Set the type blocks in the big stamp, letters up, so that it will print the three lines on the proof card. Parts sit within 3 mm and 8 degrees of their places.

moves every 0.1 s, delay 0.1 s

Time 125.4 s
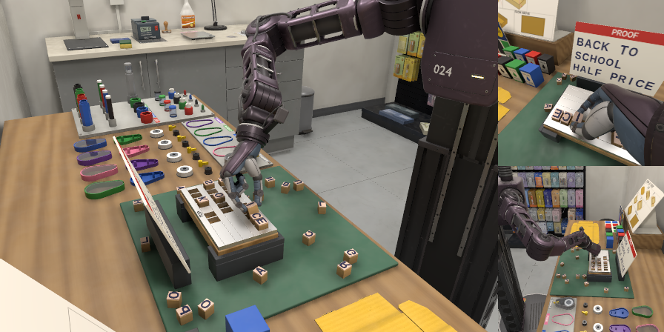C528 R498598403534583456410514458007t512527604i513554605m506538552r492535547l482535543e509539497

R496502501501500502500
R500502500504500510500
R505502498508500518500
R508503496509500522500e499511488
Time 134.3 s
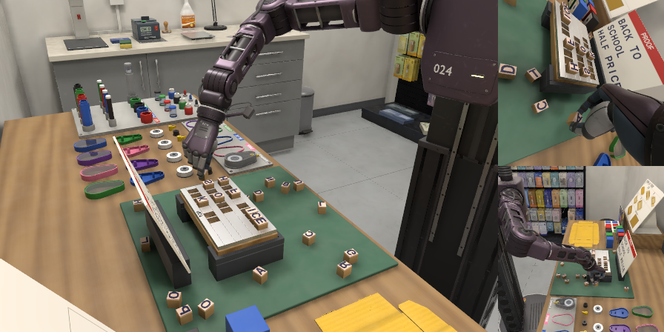C528 R473605450486598517478513403007t513526605i513553605m505538553r491536547l482535543e516527513

R517498504505466499500
R517499504504467500500
R517499504504467501500e499496500
R517499504504467501500
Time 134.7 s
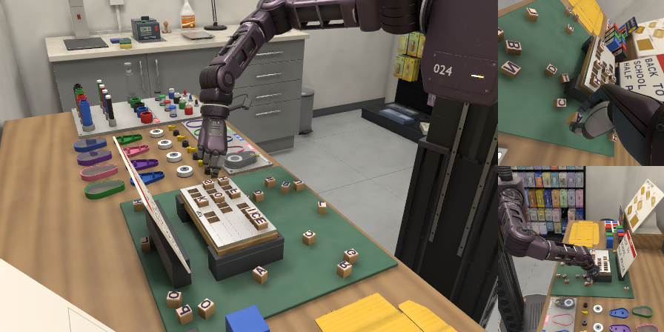C528 R479605452479597514523519404007t513526605i513553605m505538553r491536547l482535543e516526513

R517498504503466501500
R516500504501466500500
R516501505499467499500
R515503505497467497500
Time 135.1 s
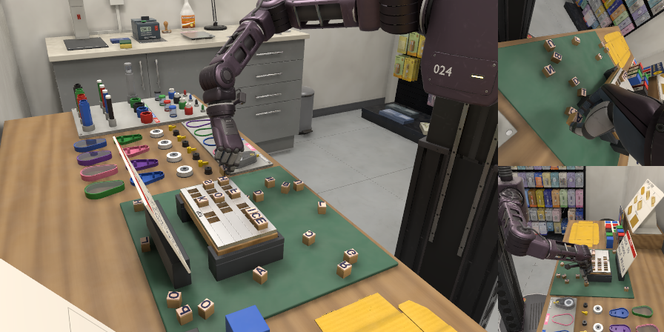C528 R485605454473596506563522425007t513526605i513553605m505538553r491536547l482535543e516526513

R514503505496467495500
R513504504496468493500
R513505504497468492500
R513506504497468492500
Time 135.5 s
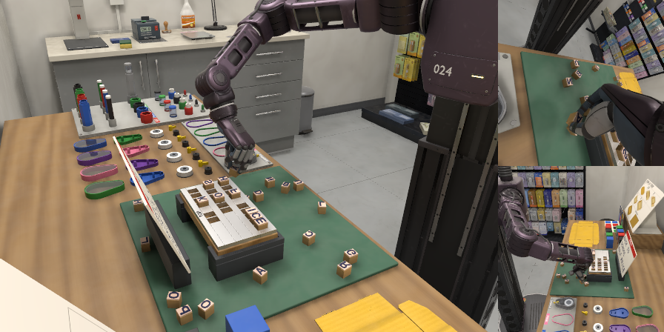C528 R491606455481598490590513459007t513526605i513553605m505538553r491536547l482535543e514529510

R512505504498469492500
R510506503499474493500
R509508502500479494500e492505484
R506512501500486496500
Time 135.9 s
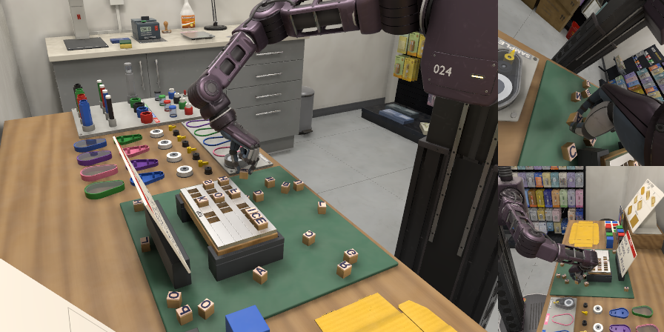C528 R495609457497598483600503497007t513526605i513553605m505538553r491536547l482535543e511532503

R503513500500492498500
R502511500
R501507500
R501504500
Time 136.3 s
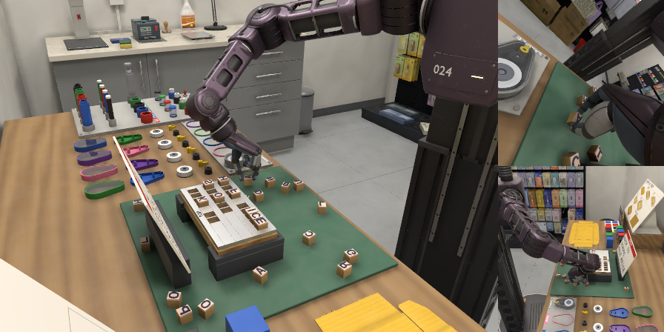C528 R497613457502598482600499507007t513526605i513553605m505538553r491536547l482535543e510534501

hold
hold
hold
Rt501508498i501493498
Rt501500500i500499500
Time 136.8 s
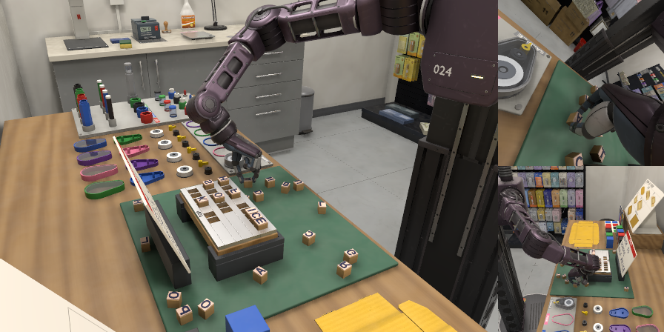C528 R497614457501598482600500507007t513526605i513553605m505538553r491536547l482535543e509534500

Rt500498500i500502500
Rt500496500i500504500
Rt500495500i500505500m500500502r500500501l500500501
Rm500499505r500499504l501498503
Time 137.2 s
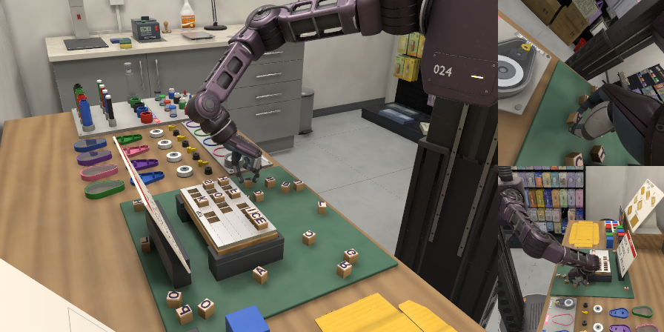C528 R497614457501598482600500507013t513522605i513557606m505538553r491536547l482535543e509534500

Ri500502500m500498506r500499503l500499503
Rt500499500m500499506r500499505l501498505
Rm500500505r500499504l500499504
Ri500499500r500499504
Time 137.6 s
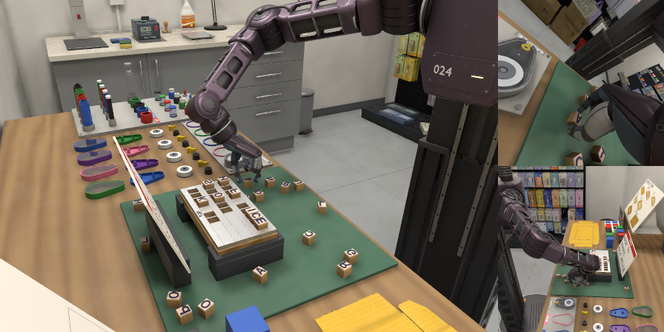C528 R497614457501598482600500507016t513520605i513559606m505536559r492534552l482533547e509534500

hold
Rm500500501l500500501
Rt500501500r500500501
R501498500
R501491500
R501485499501502500500e500489504
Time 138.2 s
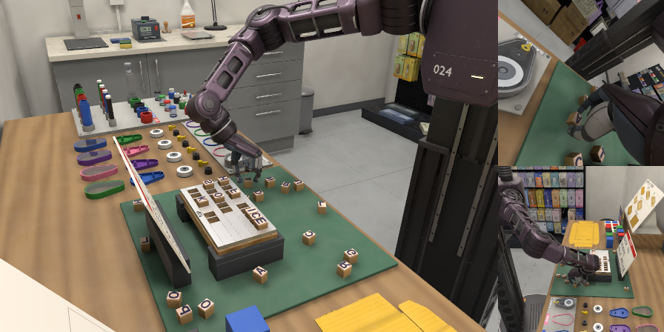C528 R497614457502598482600500507015t513520605i513559606m506537562r492534555l482533550e510534500

R501484499501507500500
R501487499501513500500
R502491500501521500500
R501495500501527500500
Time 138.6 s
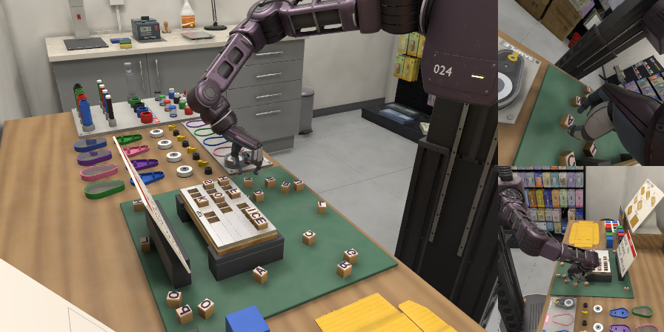C528 R497608457499599484600500495015t513520605i513559606m506537562r492534555l482533550e510530503

R502497499501531500500
R502498499502533499500
R502498499502534499500
R501499499501533499500
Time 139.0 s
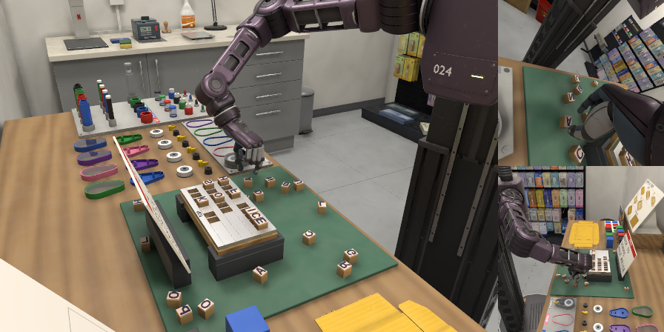C528 R497607457493599488585500448015t513520605i513559606m506537562r492534555l482533550e516528512

R501499499501533499500
R501498498501533499500
R502498499501533499500
R501499499501533499500
